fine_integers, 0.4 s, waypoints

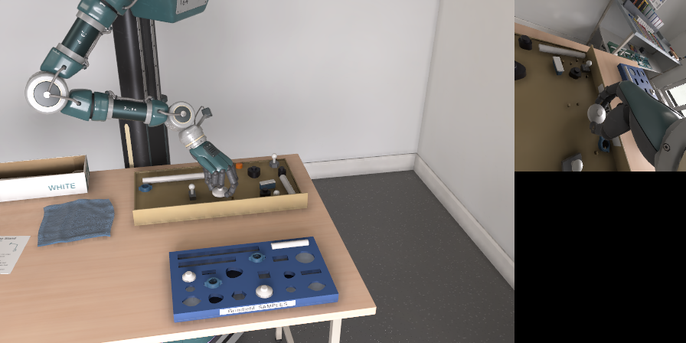R 281 -137 797, 0 1 -100, 100 6 0, 37, tips 15 21 124, 24 72 125, 6 73 125, -10 40 61, -21 40 54. Base. Camera 1059 -1209 1600, -46 74 -49, 85 52 0
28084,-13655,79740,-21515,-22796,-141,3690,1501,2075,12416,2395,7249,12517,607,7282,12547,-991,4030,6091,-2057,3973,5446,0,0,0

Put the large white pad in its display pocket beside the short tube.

37861,-16830,81890,-22387,-21922,-106,2218,1566,2972,12259,2317,6830,12439,602,6882,12416,-988,4135,5731,-2098,4045,5156,-13,14,-3
